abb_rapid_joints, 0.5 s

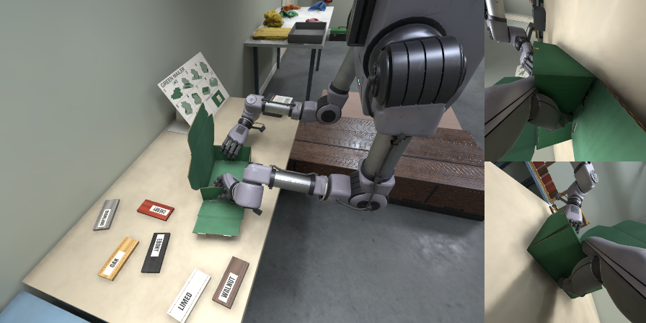R joints 7 0 90 62 -77 -104, 487 -83 23, 43 38 -82, -10 92 38, 13, tips 13 39 124, 22 66 123, 5 68 124, -13 71 121, -34 76 109. L joints -10 -9 108 33 -58 -114, 467 137 22, 72 7 -68, -9 100 1, 0, tips 16 -42 124, 21 -55 125, 5 -52 126, -11 -49 122, -30 -55 108. Torso joints 494. Base. Camera 199 642 714, 23 -69 -68, -97 -25 -7
T_ROB_R: MoveAbsJ [6.9,0.3,89.8,62.2,-76.9,-104.3], vmax, fine, tool0;
T_ROB_R: g_MoveTo 13.5;
T_ROB_R: Set_thumb [13.2,38.5,123.6];
T_ROB_R: Set_index [22.2,66.2,123.3];
T_ROB_R: Set_middle [5.0,67.8,124.1];
T_ROB_R: Set_ring [-12.9,70.9,121.4];
T_ROB_R: Set_little [-34.2,76.3,109.4];
T_ROB_L: MoveAbsJ [-9.6,-8.8,107.8,33.3,-58.3,-113.7], vmax, fine, tool0;
T_ROB_L: g_MoveTo 0.0;
T_ROB_L: Set_thumb [15.6,-41.8,124.0];
T_ROB_L: Set_index [21.1,-54.9,125.2];
T_ROB_L: Set_middle [5.0,-51.5,125.6];
T_ROB_L: Set_ring [-10.9,-48.8,122.1];
T_ROB_L: Set_little [-29.7,-54.8,108.5];
Set_torso [494.4];
Set_base [0.0,0.0,0.0];

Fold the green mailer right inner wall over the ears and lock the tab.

T_ROB_R: MoveAbsJ [11.7,-2.8,87.3,52.9,-85.9,-97.9], vmax, fine, tool0;
T_ROB_R: g_MoveTo 16.2;
T_ROB_R: Set_thumb [13.0,36.9,123.7];
T_ROB_R: Set_index [22.3,68.0,123.7];
T_ROB_R: Set_middle [5.0,69.6,124.4];
T_ROB_R: Set_ring [-12.9,71.9,121.4];
T_ROB_R: Set_little [-34.2,77.8,109.2];
T_ROB_L: MoveAbsJ [-9.5,-8.3,107.1,33.9,-58.2,-114.0], vmax, fine, tool0;
T_ROB_L: Set_thumb [20.5,-77.7,104.0];
T_ROB_L: Set_index [19.1,-34.5,115.1];
T_ROB_L: Set_middle [5.0,-39.9,118.7];
T_ROB_L: Set_ring [-10.9,-44.6,120.2];
T_ROB_L: Set_little [-30.6,-54.4,108.5];
Set_base [-0.2,0.0,0.0];
